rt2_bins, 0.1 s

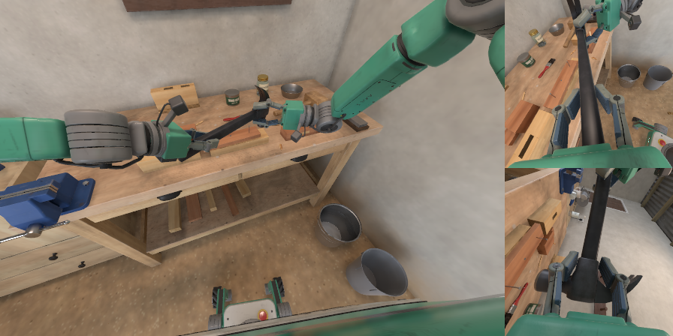R 578 -84 705, 20 98 2, -2 -2 100, 36. L 474 54 702, 54 -65 -54, -78 -62 -4, 22. Base. Camera 123 -10 987, 64 -9 -76, -13 -99 0

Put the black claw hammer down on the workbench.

0 128 127 128 129 128 128 255 128 128 128 128 128 128 255 128 128 128
